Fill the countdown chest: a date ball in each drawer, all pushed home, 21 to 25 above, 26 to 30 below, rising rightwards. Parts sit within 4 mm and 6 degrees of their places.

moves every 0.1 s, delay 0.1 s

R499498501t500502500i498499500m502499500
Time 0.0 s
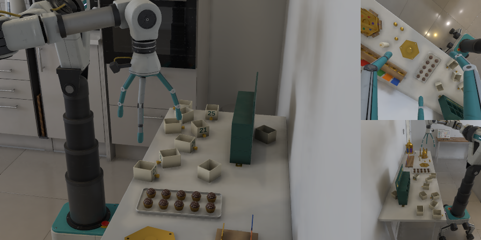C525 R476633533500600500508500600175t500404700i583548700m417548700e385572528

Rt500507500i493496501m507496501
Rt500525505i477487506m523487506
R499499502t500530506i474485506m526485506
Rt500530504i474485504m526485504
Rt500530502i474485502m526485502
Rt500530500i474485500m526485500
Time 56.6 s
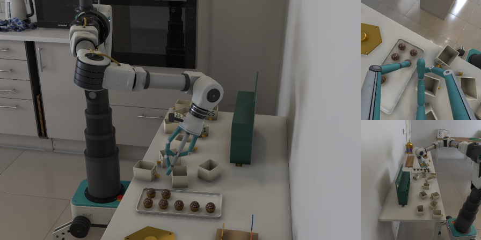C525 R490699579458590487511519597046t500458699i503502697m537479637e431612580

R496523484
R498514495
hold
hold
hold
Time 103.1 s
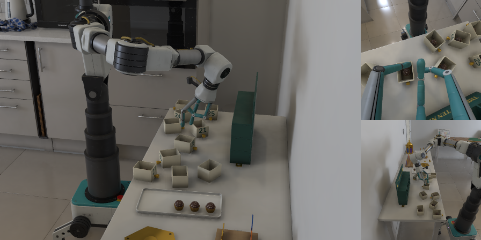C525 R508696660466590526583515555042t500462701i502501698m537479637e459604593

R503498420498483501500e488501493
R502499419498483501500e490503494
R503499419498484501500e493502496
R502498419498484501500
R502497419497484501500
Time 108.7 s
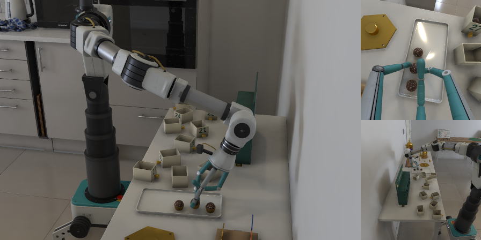C525 R513711555456590499541521589041t500462700i499499696m537479637e464617596

R481469548503538499500
R477476556503545498500
R475480559503548498500
R475483559503550498500
R475484560503551497500
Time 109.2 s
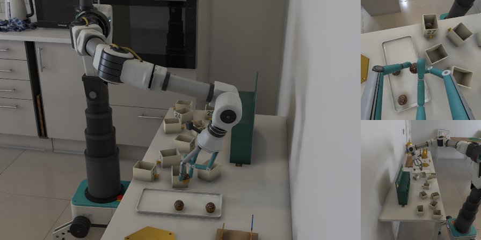C525 R506699574465591522580517557041t500462700i499499696m537479637e445608585

R475485561503552497500
R474484562502552497500
R474485564502550497500
R474487566501548497500
R476495562501542497500e431509505
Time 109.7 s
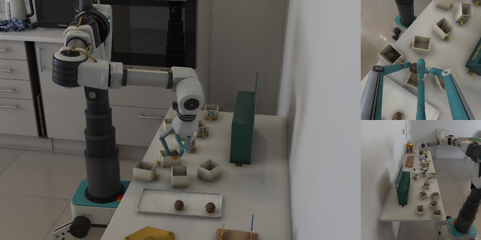C525 R497694600493592540599513490041t500462700i499499696m537479637e412609577

R479505555501535497500e445508506
R486515540502524498500e467506505
R492521524e485504503
R496517511
R498510504
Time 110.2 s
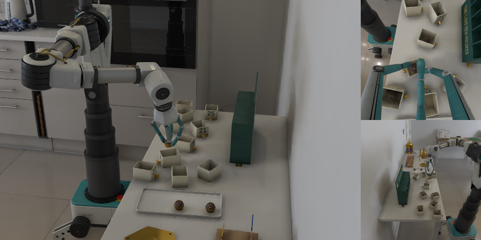C525 R491697619514591539584510447041t500462700i499499696m537479637e392611578

R499503502500501500500
hold
hold
hold
R500507501
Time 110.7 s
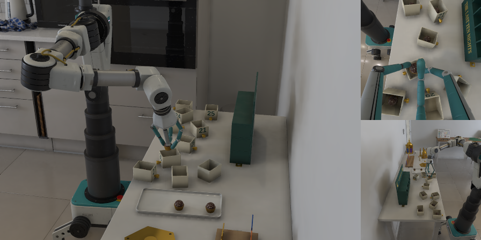C525 R490699620514591539583510445041t500462700i499499696m537479637e391612578

R500515501
R500522501
R500525501499500501500
R499522500
R499518500
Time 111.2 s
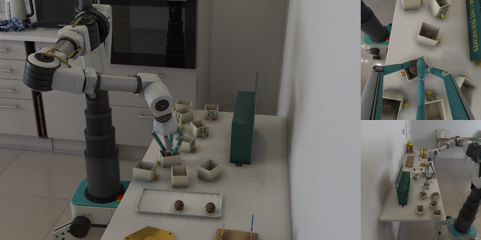C525 R491707620514591539583510446041t500462700i499499696m537479637e394611578

R499511501
hold
hold
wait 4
R500499501
hold
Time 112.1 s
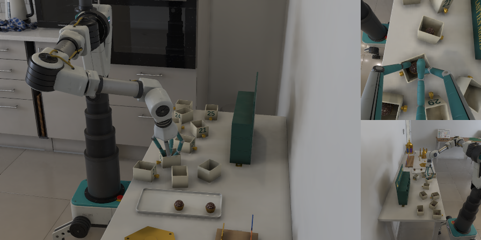C525 R491711620514591538583510446041t500462700i499499696m537479637e396611577

hold
hold
Rt500494500i506503502
Rt500490500i509506503
Rt500488500i512508504
Rt500492500i506505503
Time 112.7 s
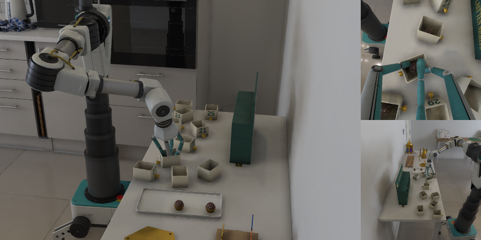C525 R491711620514591538583510446046t500458700i504501698m537479637e396611577

Rt500494500i503506502
Rt500497500i498507501
R499499501
hold
hold
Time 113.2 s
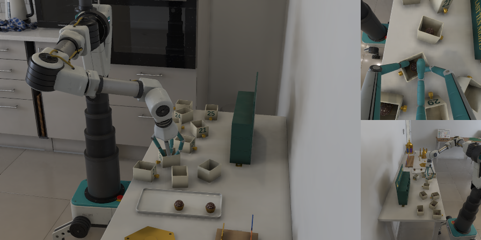C525 R491711620514591538583510446048t500456700i505501699m537479637e396611577

R499493501
R499486501
R500478501
R500474499t500504501i498496499
R501469489501500500500t500506500i498494498
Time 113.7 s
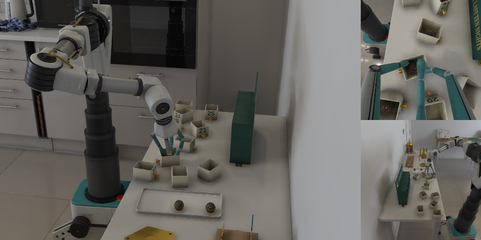C525 R491708620514591538583510445052t500453700i504507699m537479637e395611577

R503468476501500501500t500504500
R506473455501501501500i500500499
R509481437501502502500t500499500
R511490424502503503500i501501501
R512495418502503503500
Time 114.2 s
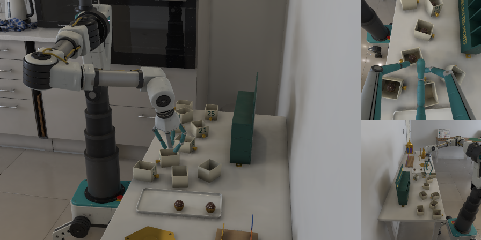C525 R493697607513591539582512445045t500458700i503501697m537479637e394611578

R512497416502503503500
R511498416502503503500
R511499417502503503500
R511500420501503503500
R510506429501502503500e570497506
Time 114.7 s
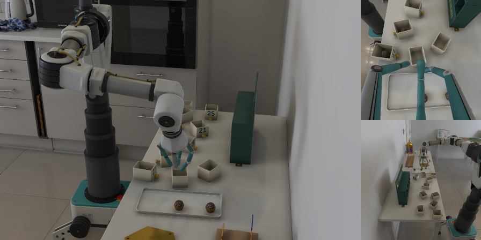C525 R499696572510590543579518442046t500458700i503502698m537479637e408609577

R508512439500502502500
R506518454
R503523472
R499521488
R498513497
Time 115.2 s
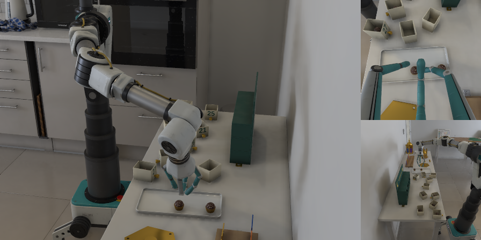C525 R503702548509589544578521441046t500458700i503502698m537479637e434610580

hold
hold
hold
hold
R495503504500501501500
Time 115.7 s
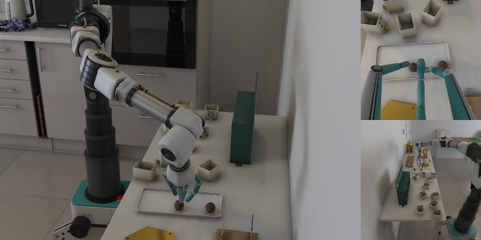C525 R503706547509590543578521440046t500458700i503502698m537479637e436612581

R492509506
R491513507
R493514506
R495513504499501500500
R497512503
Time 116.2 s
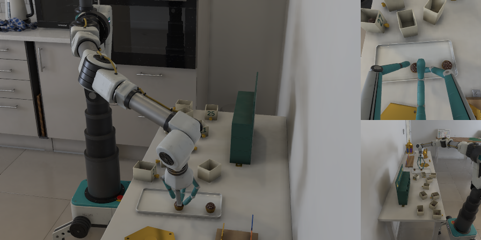C525 R501710548509590543577522440046t500458700i503502698m537479637e435613581

R497508503
hold
hold
hold
hold
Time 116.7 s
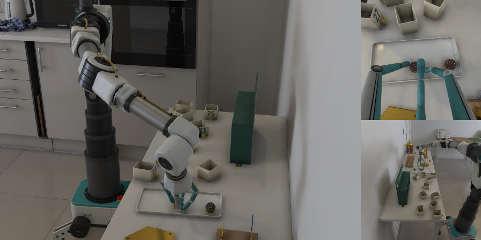C525 R501714548509590543576521439046t500458700i503502698m537479637e435615581

hold
hold
R497497504
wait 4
Rt500506500
hold
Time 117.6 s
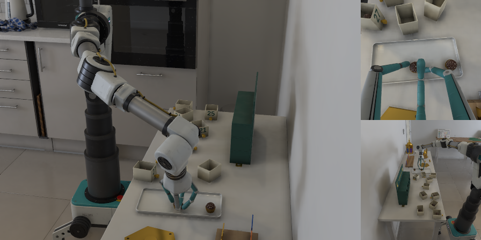C525 R501714548509590543576521439046t500458700i503502698m537479637e434614581

hold
Rt500506499i499499499
Rt500508498i498497498
Rt500509497i498496498
Ri498493498
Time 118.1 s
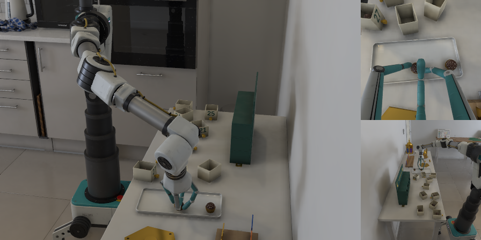C525 R501714548509590543576521439042t500465699i503504698m537479637e434614581

Ri498491498
Rt500504500i498488497
hold
hold
R499491503500499500500
